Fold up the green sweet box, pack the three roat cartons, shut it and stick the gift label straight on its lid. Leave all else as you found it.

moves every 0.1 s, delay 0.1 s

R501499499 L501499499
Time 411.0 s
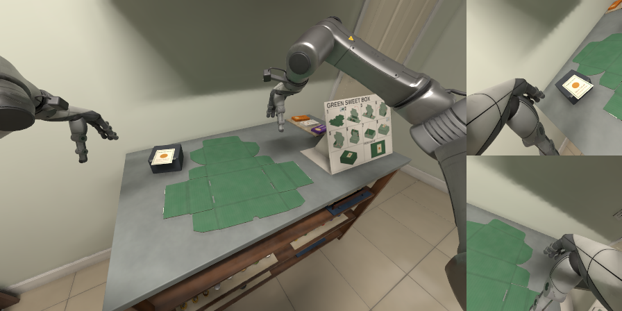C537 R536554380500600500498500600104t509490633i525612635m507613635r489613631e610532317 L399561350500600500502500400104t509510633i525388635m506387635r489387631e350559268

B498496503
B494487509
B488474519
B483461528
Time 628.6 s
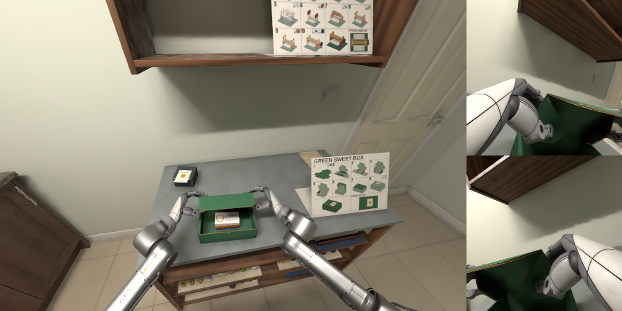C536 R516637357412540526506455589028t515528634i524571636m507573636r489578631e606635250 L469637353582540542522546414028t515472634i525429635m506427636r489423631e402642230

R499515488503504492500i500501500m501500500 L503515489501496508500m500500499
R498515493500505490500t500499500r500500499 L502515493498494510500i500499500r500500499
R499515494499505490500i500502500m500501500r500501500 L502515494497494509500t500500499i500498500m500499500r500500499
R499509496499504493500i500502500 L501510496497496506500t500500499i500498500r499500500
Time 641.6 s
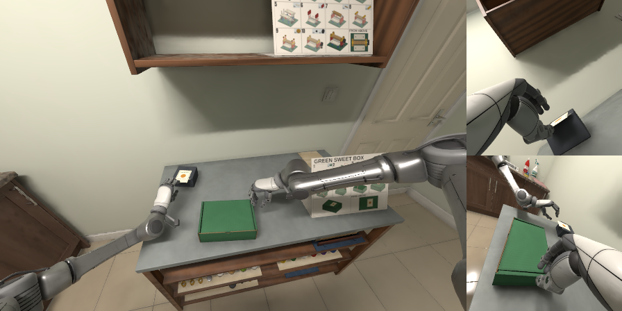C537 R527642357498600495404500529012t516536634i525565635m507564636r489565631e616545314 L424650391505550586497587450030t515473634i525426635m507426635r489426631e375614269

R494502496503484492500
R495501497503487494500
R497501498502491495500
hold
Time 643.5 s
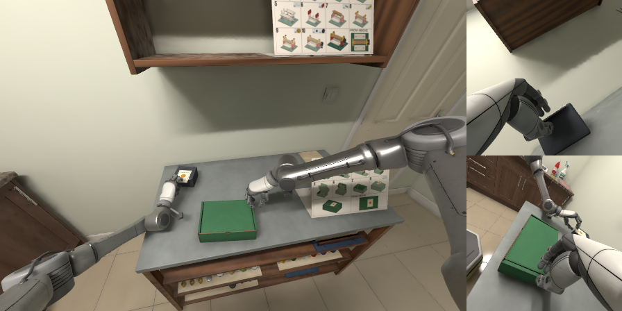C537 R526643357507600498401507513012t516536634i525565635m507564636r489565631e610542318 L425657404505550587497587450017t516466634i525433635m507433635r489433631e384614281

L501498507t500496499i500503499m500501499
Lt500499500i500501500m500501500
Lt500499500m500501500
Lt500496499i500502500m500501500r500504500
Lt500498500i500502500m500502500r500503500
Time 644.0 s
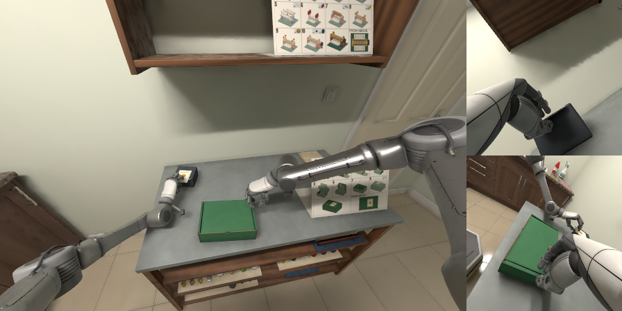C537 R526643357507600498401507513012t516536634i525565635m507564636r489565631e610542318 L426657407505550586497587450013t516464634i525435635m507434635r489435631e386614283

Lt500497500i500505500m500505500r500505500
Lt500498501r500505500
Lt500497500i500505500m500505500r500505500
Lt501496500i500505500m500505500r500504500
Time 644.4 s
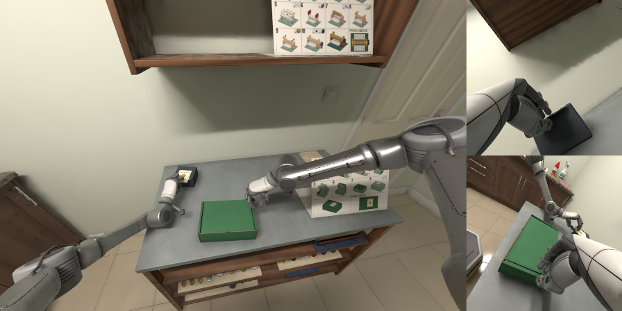C537 R526643357507600498401507513012t516536634i525565635m507564636r489565631e610542318 L425657407505550586497587450004t517460634i525440636m507440635r489442632e386614283

Lt501496500i500501500m500505500r500503500
L500499499t500499500i500502500m500501500
Lt500495498i499504498m500501498r500504500
Lt501491497i499507498m500503498r500503499
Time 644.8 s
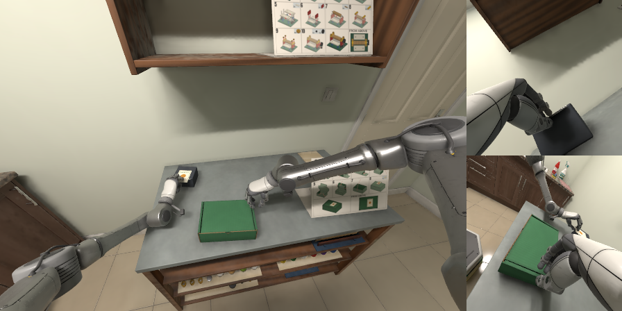C537 R526643357507600498401507513012t516536634i525565635m507564636r489565631e610542319 L425656407505550586497587450003t517460635i525441636m507441636r489444632e386614284

Lt501488496i498507497
Lt501489496r500504498
Lt501490496i499508497m499504498r500504498
Lt500491497
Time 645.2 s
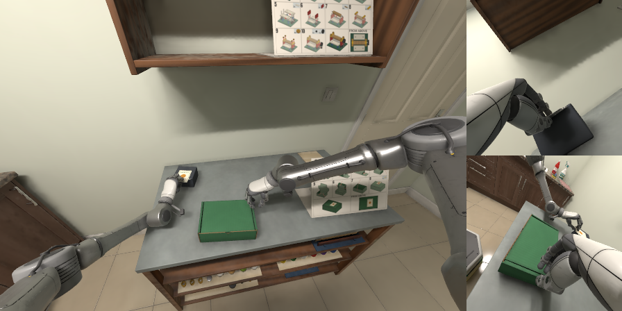C537 R526643357507600498401507513012t516536634i525565635m507564636r489565631e610542319 L425656407505550587497587450000t517457634i524442636m507441635r488444632e386614284

Lt500491497
L500500499t500491497r500503499
L500496499t500490497
L500492500t500490497m500503499
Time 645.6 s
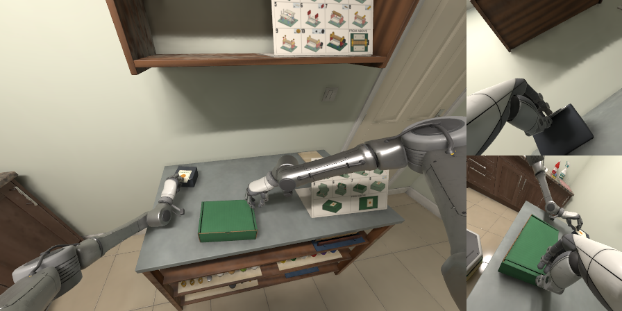C537 R526643357507600498401507513012t516536634i525565635m507564636r489565631e610542319 L425656407505550587497587450000t517457634i526443635m506442635r488445632e385614284

L500487501t500491497r501504498
L501483502t500491497
L501479502t500492497i498505498
L501477501t500492497r500499500
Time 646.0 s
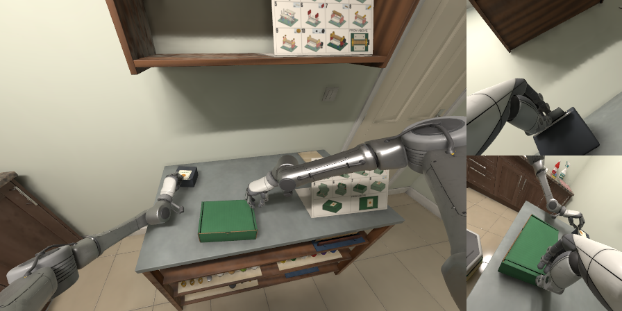C537 R526643357507600498401507513012t516536634i525565635m507564636r489565631e610542318 L426650408505550586497586450000t518456633i525444635m506443635r489448630e383612283

L500475499t499492498
L501474496t499492498i499506498
L511471487t499492498
L522470478t499492497m500504498e495506487
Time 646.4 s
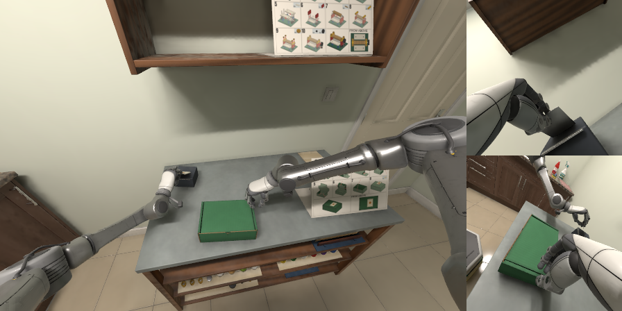C537 R526643357507600498401507513012t516536634i525565635m507564636r489565631e610542318 L427639406505550586497586450000t518456634i525444635m506442635r489446630e380611280

L533479470501499500500t499492497i498507497e503514486
L540489467501498500500t499492497e511520487
L545496465500498500500t499492497e517524488
L545497465500498500500t499492497m500504499e519523490
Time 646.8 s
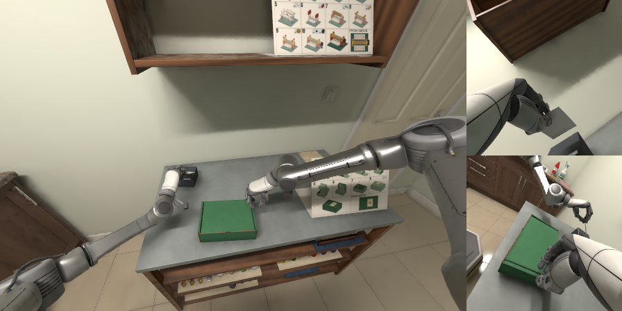C537 R526643357507600498401507513012t516536634i525565635m507564636r489565631e610542319 L442633394503551586498586450000t518456634i524444635m507443635r489446630e382618273

L544498465501498500500t499492497e521523491
L544497465501498500500t499491497e524522491
L544498465501498500500t499491497i499506498e526522492
L545499465500498500500t498491497e528522492
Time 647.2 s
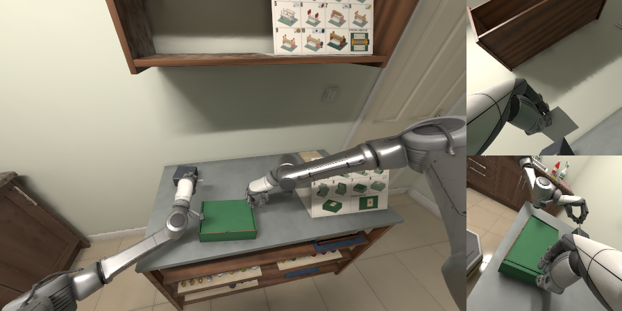C537 R526643357507600498401507513012t516536634i525565635m507564636r489565631e610542318 L457633381501550587499587450000t517456634i524444635m507443635r489446630e391627269

L544500465500498500500t498491497e531522492
L544500465500498500500t498491497e533521491
L544500465500498500500t498491497e535520491
L544501465500498500500t498491497e536519491
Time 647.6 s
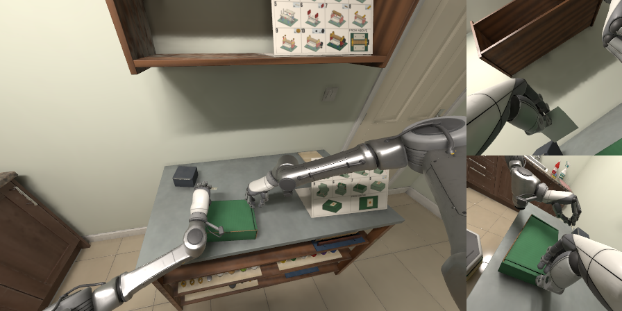C537 R526643357507600498401507513012t516536634i525565635m507564636r489565631e609542319 L478633365498550586501586450000t517456634i525444635m507443635r489446630e404636264

L543502465500498500500t498491497e537517490
L541503467t498491497e537515489
L536506471500499500500t498491497e531511490
L527507477t498491497
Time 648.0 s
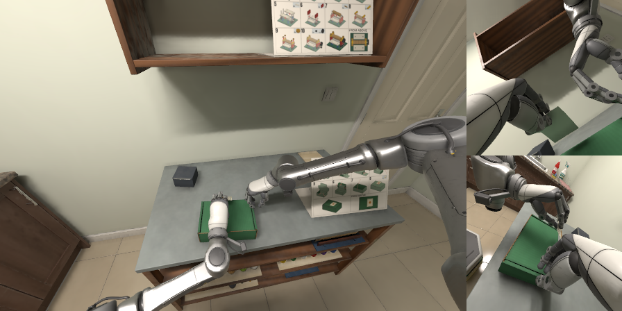C537 R526643357507600498401507513012t516536634i525565635m507564636r489565631e609542319 L494635352495550586502586450000t517456634i525444635m507443635r489446630e418643260

L515505487t498491497
Lt498491497
Lt498491497
Lt497491497
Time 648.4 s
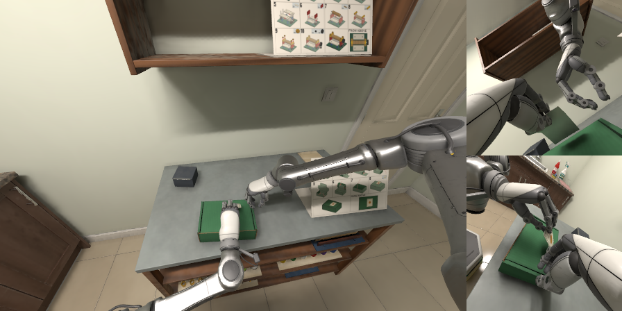C537 R526643357507600498401507513012t516536634i525565635m507564636r489565631e609542319 L498636349495550586502586450000t517456634i525444635m507443635r489446630e421644258

Lt497492497
Lt497492497
L499499499t497492497
L498499499t497491497
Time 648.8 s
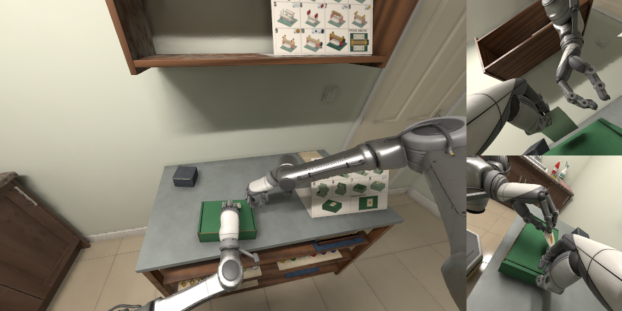C537 R526643357507600498401507513012t516536634i525565635m507564636r489565631e609542319 L498636349495550586502586450000t517456634i525444635m507443635r489446630e421644258

Lt497491497
Lt497491497
Lt497491497i499505498
Lt497491497
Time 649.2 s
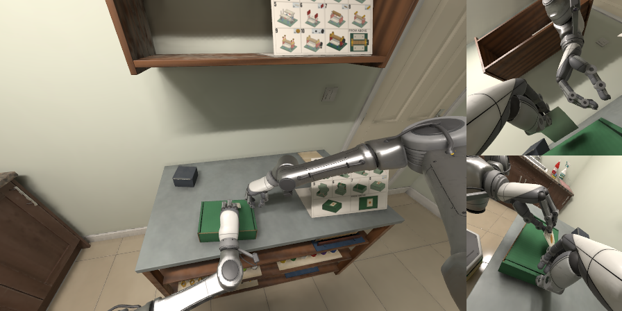C537 R526643357507600498401507513012t516536634i525565635m507564636r489565631e609542319 L498636349495550586502586450000t517456634i525444635m507443635r489446630e421644258

L499501499500499500500t497492497
L500503499500497500500t497492497m499504498
L500505499500496500500t496492497
L500508499t496492497
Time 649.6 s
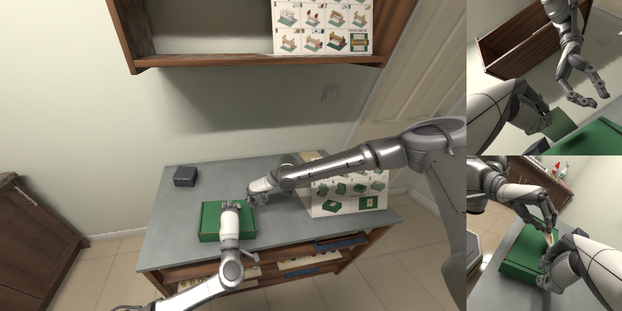C537 R526643357507600498401507513012t516536634i525565635m507564636r489565631e609542319 L498638349492550586504586450000t517456634i525444635m506444635r489446630e423644258

L499510499499499499500t496492497m500503498
L499511497496500499500t496492497
L499512495493500499500t496491497
L500512493491500499500t496492497
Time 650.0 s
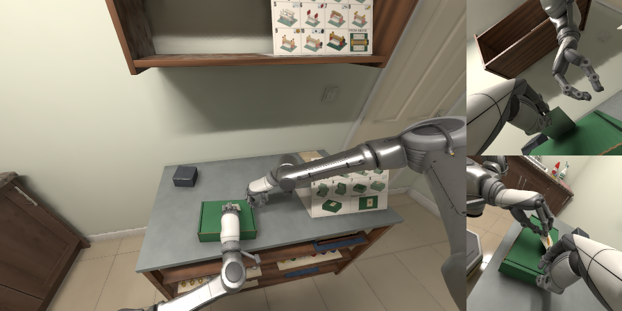C537 R526643357507600498401507513012t516536634i525565635m507564636r489565631e609542319 L498643348493556582505583444000t517456634i525444635m506444635r489446630e424645255

R492500498 L500512492491500499500t496492497
R479501497 L500512492491500499500t496492497
R469503497 L499512493490500499500t496492497
R466503497 L498510496490500499500t496492497
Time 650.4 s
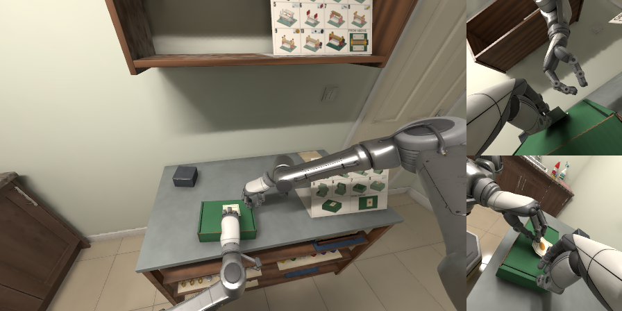C536 R519644357507600498401507513012t516536634i525565635m507564636r489565631e605543322 L498648345493566575506575435000t517456634i525444635m506444635r489446630e425646251

R462506497 L499506497492500499500t496492497
R457511497 Lt496492497
R461515496 Lt496492497
R476515497 L499500499t496491497
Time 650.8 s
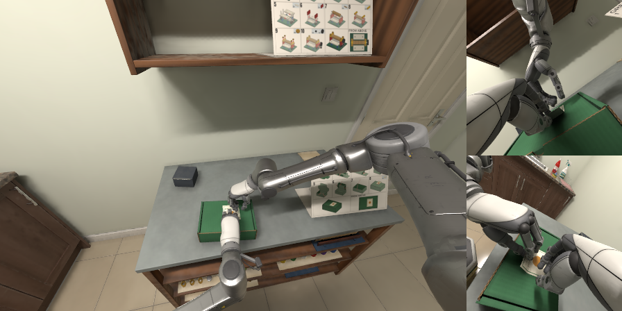C537 R502649355508600498401508513012t516536634i525565635m507564636r489565631e594550327 L498650344494571570507570429000t517457634i525444635m506444635r489446631e427647250

R491513498 Lt496491497
R498510499 Lt496491497
R500508499 Lt496491497
R500507499 Lt496491497
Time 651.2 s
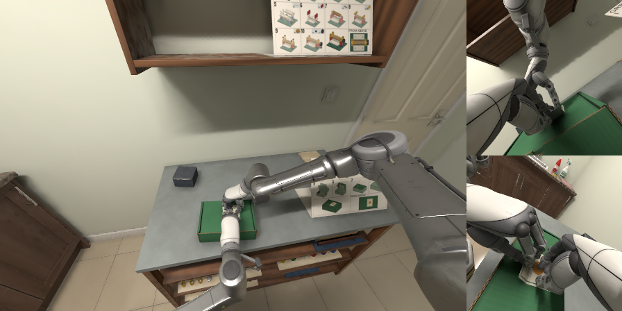C536 R500652356507600498401507512010t516536634i525563635m507563635r489565631e592555328 L498651345494571570507570429000t517457634i524444635m506444635r489445631e427647250

R501507499e497502501 Lt496491497
Ri500503501m500503501 Lt496491497e499499505
Ri500504502 Lt496491497r500502499
Ri500505502m500504502 Lt496491497
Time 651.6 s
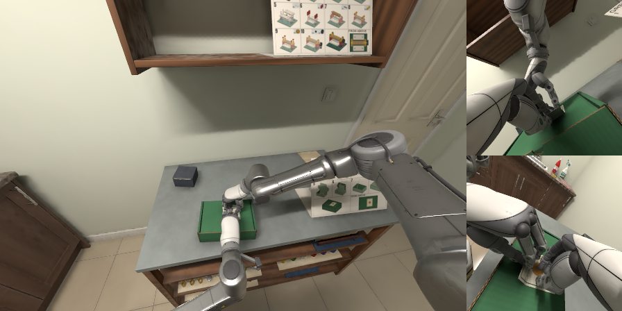C536 R500653356506600499401506512010t516536634i524561634m506563634r489565631e591555328 L498651345494571570507571429000t517457634i524444635m506444635r489445631e426647251

Ri501506502m500504502 Lt496491497
R503507499500500499500m500505502 Lt498495498i500502499m500501499r500501500
Ri501507502 Lt500500499i500501500m500501500r500500501
Ri501507503 Lt500501500i500499500m500499500r500499500
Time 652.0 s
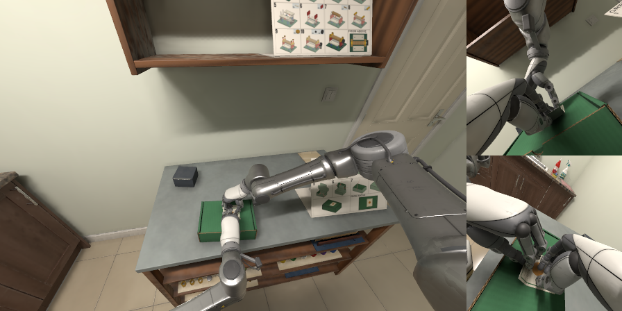C536 R500653356506600499401506512010t516536634i524562634m506563634r489565631e592555328 L498651345494571570507570429000t517458634i525444635m507444635r489445632e426647251

Ri501508503m500505503
Lt500501500i500498500m500498500r500498499
R502507499i501509503m501505503 Li500498500m500498500r500498500
Lt499505500i500494500m500494500r500494500
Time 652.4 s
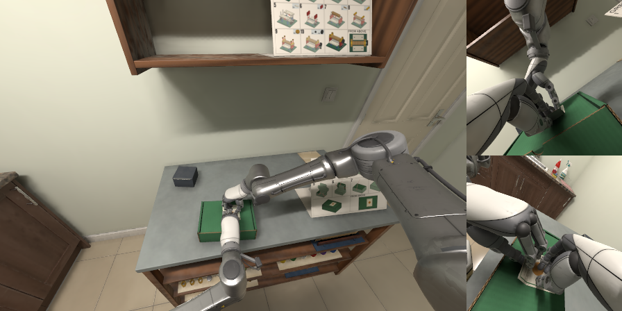C536 R500652356506600499401506512011t516536634i524562635m506564635r489565631e592555328 L498651345494571570507571429002t517460634i525442635m507441635r489442631e426647251

Ri501510502 Lt499506500i500493500m500493500r500492500
Rm500505502 Lt499506500r500493500
Ri501510502 Lt499505500i500497500
Ri502510503m500506503 L499499500t499507500i500497500m500498500r500497500
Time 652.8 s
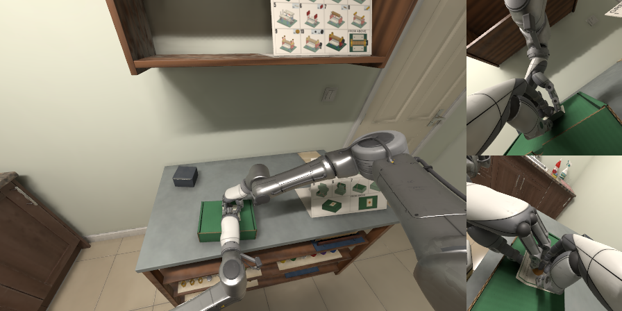C536 R500652356506600499401506512011t516536634i524563635m506564635r489565631e592555328 L498651345494571570507571430012t516464634i525436635m507435635r489435631e426647251

Ri502511503 L499499502t499507500
L499499503t499507501m500499501
L499498501t499506501
Ri502511502 L499497499
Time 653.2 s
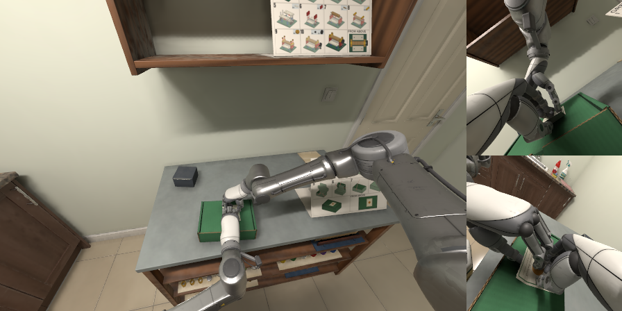C536 R500652357506600499401506512012t516536634i525563635m507565635r489565631e592555329 L498650346494571570507571429018t516468633i525433635m507434636r489433631e426647252

Ri502512502 L499496497
L499495495t499504501
L499494493t500502501
Ri502511503 L499493492
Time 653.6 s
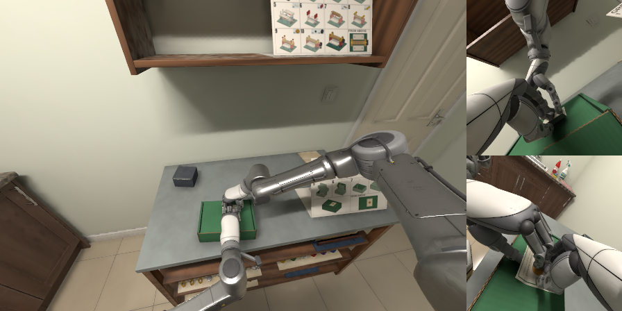C536 R500652356506600499401506512012t516536634i525565635m507564635r489565631e592555328 L498649345494571570507571429021t515471635i525433635m507434636r489433631e426647251

L500492492t500499500
L500492492
Ri501510503 L501491492t501497499
R499499499500500500500 L499500499500500500500t501496499
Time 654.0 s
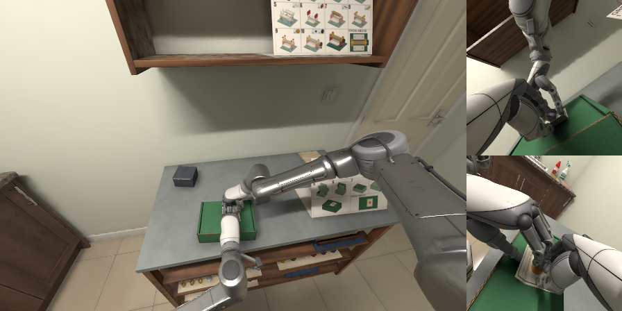C536 R500652356506600499401506512013t516536634i526566636m507565635r489565631e592554328 L498647344494571571507571430022t515472635i525433635m507434636r489433631e427647250

L500502500t501495498
Ri500506501m500504502 Lt501496499
Ri499497499m500500501
Ri499496499m500499500 Lt500498500
